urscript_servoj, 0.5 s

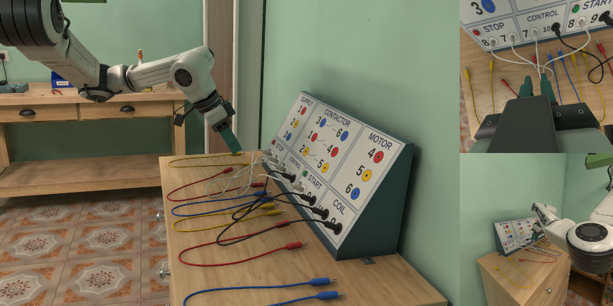R joints -82 61 90 124 -47 -82 -36, 760 91 125, 50 -1 -87, -1 -100 0, 20. Torso joints 593. Base. Camera 544 -863 451, 20 92 -33, 98 -21 1
servoj([-1.4374, 1.0638, 1.5717, 2.1670, -0.8284, -1.4273, -0.6358])
rq_move(202)
set_torso([0.593])
set_base([0.000, 0.000, 0.0000])

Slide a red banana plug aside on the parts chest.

servoj([-1.5322, 1.0075, 1.6695, 2.0914, -0.7395, -1.3334, -0.6054])
rq_move(215)
set_base([0.000, 0.000, -0.0002])
